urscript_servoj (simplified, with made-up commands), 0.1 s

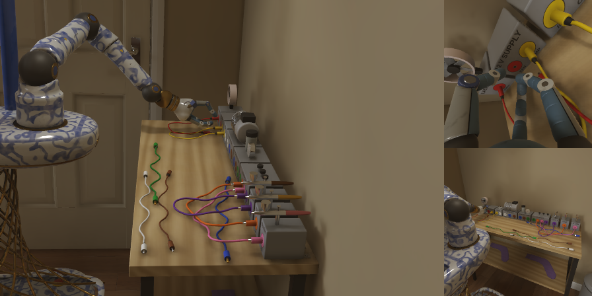R joints -77 70 -47 105 24 -25 -141, 628 332 42, 88 11 -46, -46 -7 -89, 16, tips 0 -32 147, 6 0 145, -2 10 144. Torso joints 532. Base. Camera 421 -1585 660, 13 93 -35, 99 -11 6
servoj([-1.3394, 1.2133, -0.8234, 1.8311, 0.4155, -0.4398, -2.4530])
rq_move(226)
set_thumb([0.000, -0.032, 0.147])
set_index([0.006, 0.000, 0.145])
set_middle([-0.002, 0.010, 0.144])
set_torso([0.532])
set_base([0.000, 0.000, 0.0000])

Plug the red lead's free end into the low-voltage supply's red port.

rq_move(204)
set_thumb([0.000, -0.032, 0.146])
set_index([0.014, 0.008, 0.145])
set_middle([-0.016, 0.010, 0.144])
set_base([0.000, 0.000, 0.0001])
